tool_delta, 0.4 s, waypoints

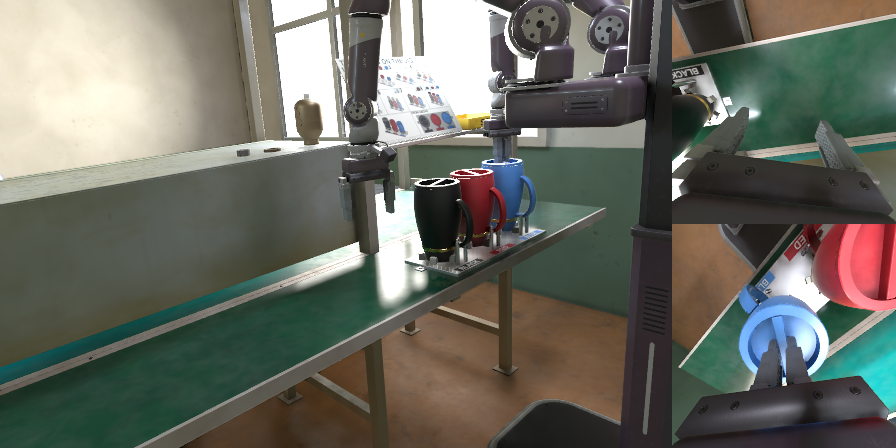R 472 222 1403, -1 100 0, -99 -1 -12, 12. L 52 252 1042, 0 100 0, -94 0 -34, 94. Base. Camera 1197, -2 25 97, 100 9 0

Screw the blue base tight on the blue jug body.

R500500499500500500499 L500500500 B500500500
